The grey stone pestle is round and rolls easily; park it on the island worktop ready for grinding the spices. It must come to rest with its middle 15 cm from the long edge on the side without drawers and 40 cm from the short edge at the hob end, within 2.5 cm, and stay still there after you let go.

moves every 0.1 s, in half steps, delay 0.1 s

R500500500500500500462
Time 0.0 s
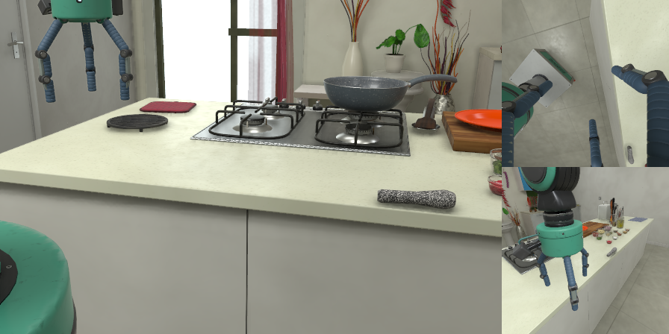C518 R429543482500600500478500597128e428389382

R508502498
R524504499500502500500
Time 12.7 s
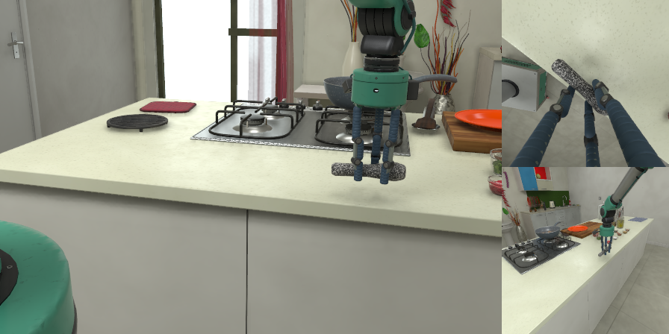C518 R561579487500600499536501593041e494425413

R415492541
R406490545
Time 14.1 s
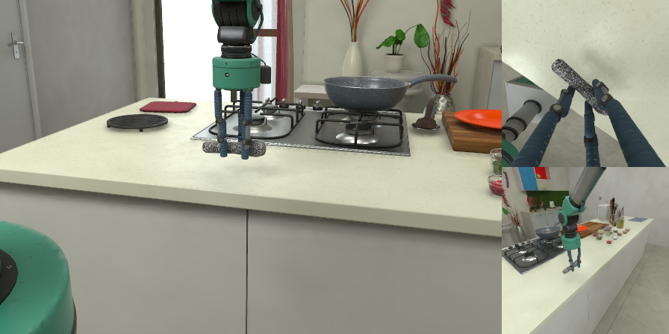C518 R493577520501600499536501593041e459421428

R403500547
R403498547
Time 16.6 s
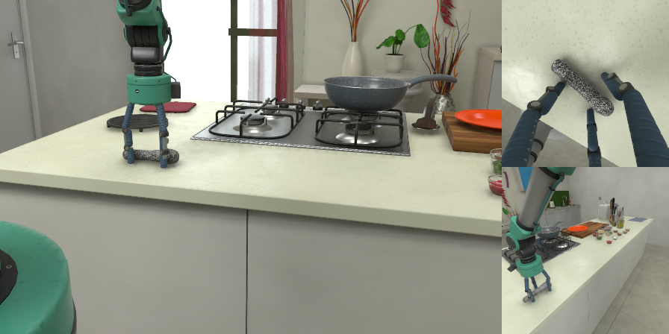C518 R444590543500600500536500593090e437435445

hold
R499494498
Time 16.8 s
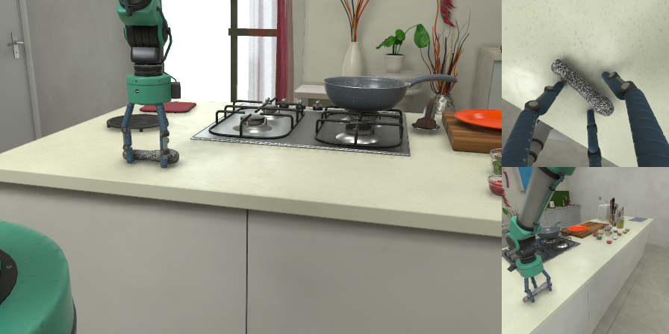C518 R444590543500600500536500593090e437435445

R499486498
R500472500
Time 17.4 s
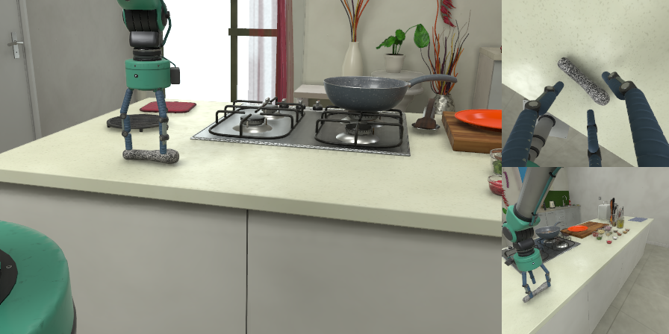C518 R445580543500600500536500593090e436430442

R498430501
R500446500
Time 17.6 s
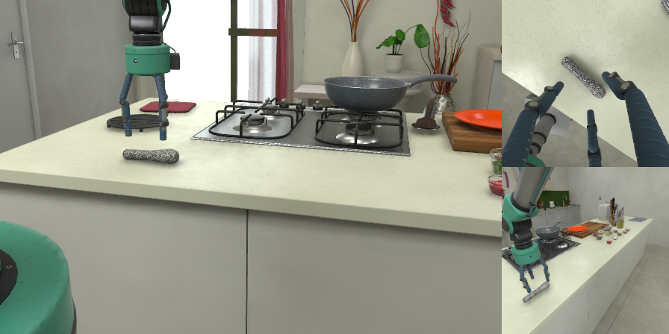C518 R445571543500600500536500593090e436426439

R500464500
R500480500
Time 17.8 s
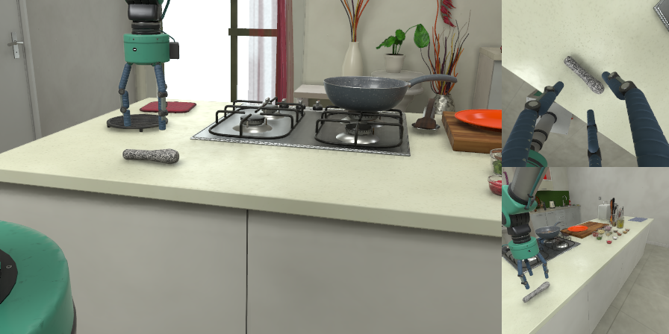C518 R445566543500600500536500593090e436423437

hold
hold
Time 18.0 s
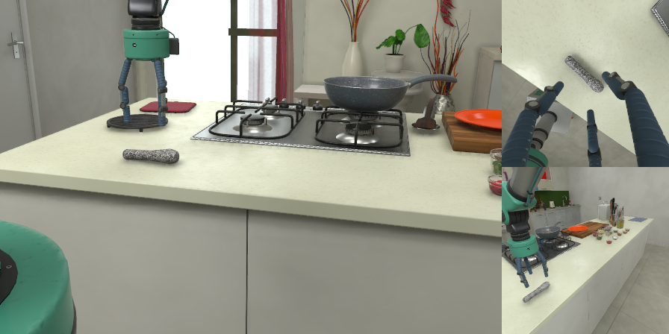C518 R444565543500600500536500593090e436422436

hold
hold
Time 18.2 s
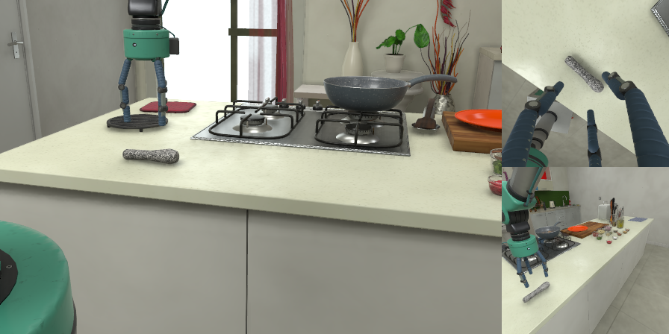C518 R444565543500600500536500593090e436422436

hold
hold
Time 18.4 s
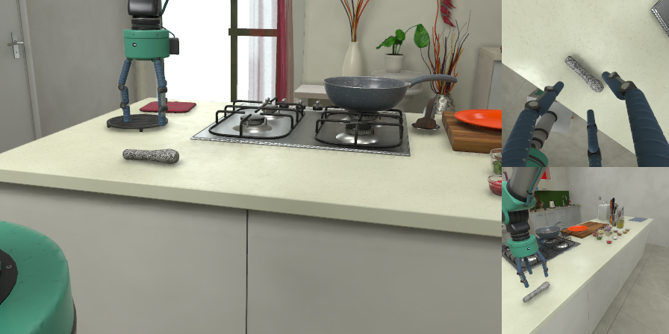C518 R444565543500600500536500593090e436422436

hold
hold
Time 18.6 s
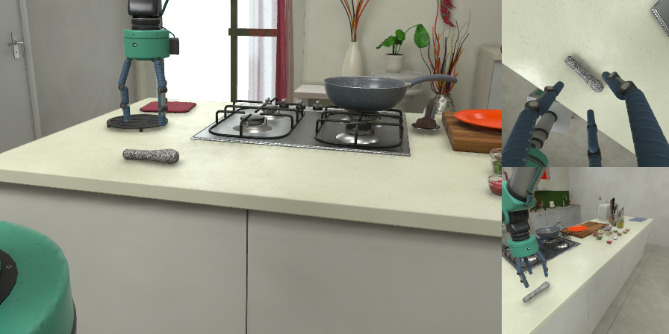C518 R444565543500600500536500593090e436422436

hold
hold
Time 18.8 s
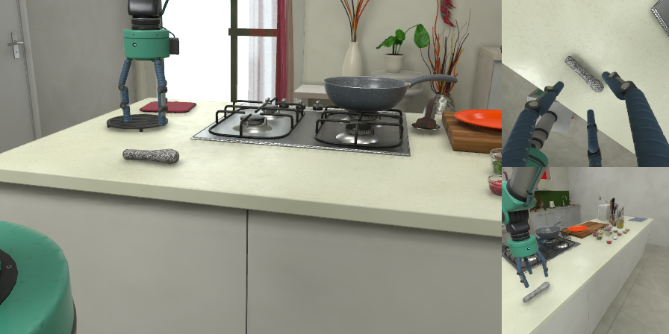C518 R444565543500600500536500593090e436422436

done
